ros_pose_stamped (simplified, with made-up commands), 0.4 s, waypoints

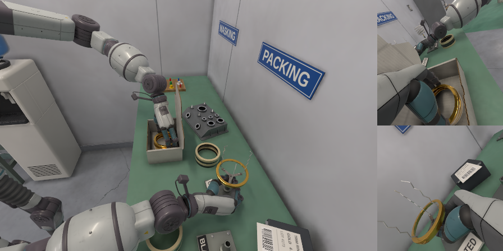R 924 49 870, 45 86 -24, 85 -49 -17, 5, tips 22 47 153, 31 67 155, 6 78 154. L 664 285 845, 0 1 -100, -53 85 0, 107, tips 21 8 153, 30 -119 155, 5 -120 155. Base. Camera 776 -308 1400, 0 78 -62, 100 2 2
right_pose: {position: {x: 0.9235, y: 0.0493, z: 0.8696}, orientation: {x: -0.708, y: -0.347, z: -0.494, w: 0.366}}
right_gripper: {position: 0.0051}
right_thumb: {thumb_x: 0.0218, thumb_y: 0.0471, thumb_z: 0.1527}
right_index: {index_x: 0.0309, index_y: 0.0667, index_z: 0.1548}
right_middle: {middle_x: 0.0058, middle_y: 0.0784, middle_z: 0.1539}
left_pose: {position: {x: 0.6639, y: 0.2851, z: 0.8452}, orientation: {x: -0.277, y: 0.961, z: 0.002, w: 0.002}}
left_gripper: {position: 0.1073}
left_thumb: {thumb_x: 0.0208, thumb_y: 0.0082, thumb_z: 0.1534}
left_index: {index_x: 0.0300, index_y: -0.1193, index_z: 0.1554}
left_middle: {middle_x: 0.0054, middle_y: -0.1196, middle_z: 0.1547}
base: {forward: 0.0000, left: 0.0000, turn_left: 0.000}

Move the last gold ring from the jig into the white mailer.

right_pose: {position: {x: 0.9222, y: 0.0489, z: 0.8700}, orientation: {x: -0.707, y: -0.347, z: -0.495, w: 0.367}}
right_gripper: {position: 0.0000}
right_thumb: {thumb_x: 0.0266, thumb_y: 0.0671, thumb_z: 0.1454}
right_index: {index_x: 0.0290, index_y: 0.0475, index_z: 0.1460}
right_middle: {middle_x: 0.0060, middle_y: 0.0723, middle_z: 0.1520}
left_pose: {position: {x: 0.6638, y: 0.2851, z: 0.8457}, orientation: {x: -0.278, y: 0.961, z: 0.002, w: 0.003}}
left_gripper: {position: 0.1190}
left_thumb: {thumb_x: 0.0219, thumb_y: 0.0135, thumb_z: 0.1521}
left_index: {index_x: 0.0301, index_y: -0.1281, index_z: 0.1544}
left_middle: {middle_x: 0.0054, middle_y: -0.1295, middle_z: 0.1547}
